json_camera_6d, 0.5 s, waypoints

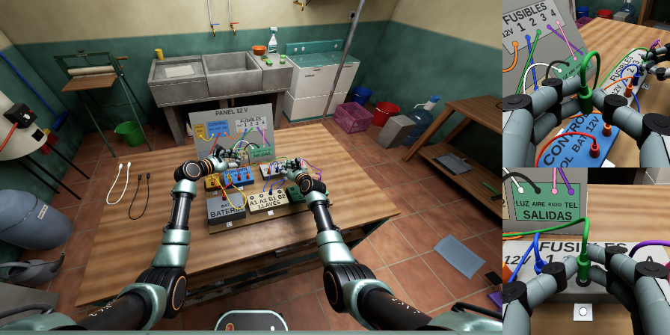R 174 -8 883, -22 -36 91, 96 -25 13, 5, tips 0 -15 145, 12 7 146, -12 8 147. L -64 -46 768, 60 -28 75, 74 56 -38, 6, tips 0 12 144, 12 -11 146, -12 -12 146. Base. Head 0 48. Camera 747, 0 -67 -74
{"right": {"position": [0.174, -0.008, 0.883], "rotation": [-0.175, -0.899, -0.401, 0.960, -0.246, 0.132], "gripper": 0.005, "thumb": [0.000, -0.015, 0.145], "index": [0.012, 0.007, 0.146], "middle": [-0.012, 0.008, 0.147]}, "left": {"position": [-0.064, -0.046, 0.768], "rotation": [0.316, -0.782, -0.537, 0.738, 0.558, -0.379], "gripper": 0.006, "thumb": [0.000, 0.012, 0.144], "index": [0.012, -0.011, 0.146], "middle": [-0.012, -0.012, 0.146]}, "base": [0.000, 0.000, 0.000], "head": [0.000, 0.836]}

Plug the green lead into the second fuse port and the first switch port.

{"right": {"position": [0.174, -0.003, 0.890], "rotation": [-0.171, -0.898, -0.406, 0.961, -0.244, 0.133], "gripper": 0.000, "thumb": [0.000, -0.003, 0.140], "index": [0.012, -0.004, 0.141], "middle": [-0.012, -0.003, 0.142]}, "left": {"position": [-0.064, -0.046, 0.767], "rotation": [0.318, -0.779, -0.540, 0.733, 0.563, -0.381], "gripper": 0.000, "thumb": [0.000, -0.005, 0.137], "index": [0.012, 0.004, 0.139], "middle": [-0.012, 0.002, 0.140]}, "base": [0.000, 0.001, 0.000], "head": [0.000, 0.837]}
